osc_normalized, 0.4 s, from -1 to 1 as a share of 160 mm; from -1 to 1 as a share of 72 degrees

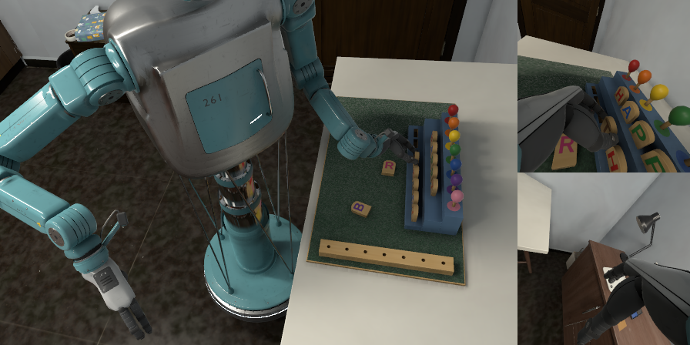R 366 -406 237, 0 0 -100, 100 0 0, 96, tips 15 -12 123, 21 106 124, 4 106 125. L 317 445 67, 68 50 -53, 69 -68 25, 20, tips 15 -23 124, 16 -70 126, 6 -45 64. Camera 861 -284 1086, -58 25 -77, 52 84 -12

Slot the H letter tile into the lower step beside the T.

[0.000, 0.000, 0.000, 0.000, 0.000, 0.000, -1.00, 0.000, 0.000, 0.000, 0.000, 0.000, 0.000, 0.000, 0.000, 0.000, 0.012, -0.008, -0.044, 0.017, 0.019, 0.000, 0.91, 0.000, 0.000, 0.000, 0.000, 0.000, 0.000, 0.000, 0.000, 0.000]
